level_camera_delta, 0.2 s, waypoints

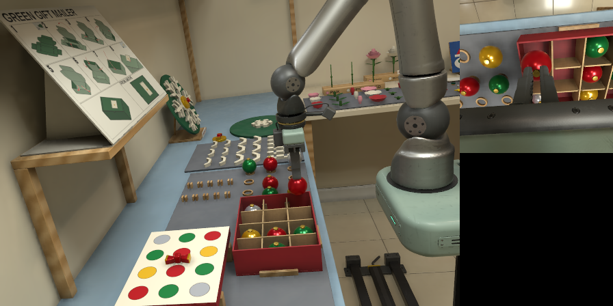R 104 408 893, 0 100 0, -9 0 -100, 9. Base. Camera 551, -5 35 94, 99 14 0

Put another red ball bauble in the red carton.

R500534500500500500497 B500499500
